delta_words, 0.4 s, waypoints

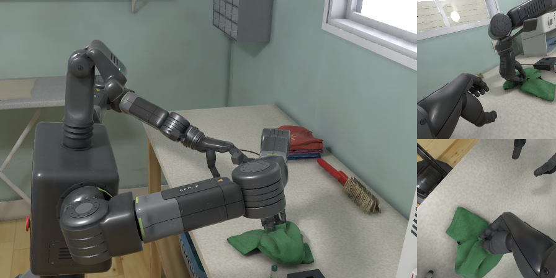R 184 731 1115, 18 77 -61, -22 64 74, 0, tips 15 38 126, 22 52 126, 4 49 127, -13 47 122, -28 49 109. L 89 681 1288, 41 82 -40, -88 47 6, 50, tips 15 -15 124, 21 -79 125, 4 -79 125, -12 -80 122, -27 -82 109. Base. Camera 1638, 1 40 92, 100 -3 0

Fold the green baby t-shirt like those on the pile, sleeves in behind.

R right 1 up 23 near 7 tipaway 5 tipleft 1t502523491i499490496m500493497r500500500l500500500 L right 0 open 1t500500500i500500500m500500500r500500500l500500500 B500500500
